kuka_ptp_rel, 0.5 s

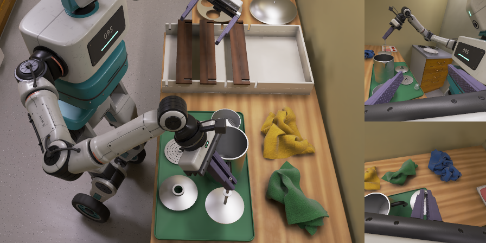R joints 92 42 -61 79 -114 89 29, 666 -292 270, 58 2 -81, 3 -100 -1, 7. L joints 35 57 -10 101 -38 88 -37, 382 187 289, -14 -97 -18, -94 7 34, 128. Torso joints 352. Camera 744 -749 1146, -24 53 -81, 91 42 0

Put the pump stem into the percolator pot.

R: PTP_REL {A1 6.12, A2 -7.43, A3 0.98, A4 2.48, A5 2.91, A6 6.94, A7 3.74}
R: GRIP(0.3)
L: PTP_REL {A1 0.06, A2 -0.02, A3 -0.05, A4 0.06, A5 -0.04, A6 -0.06, A7 0.07}
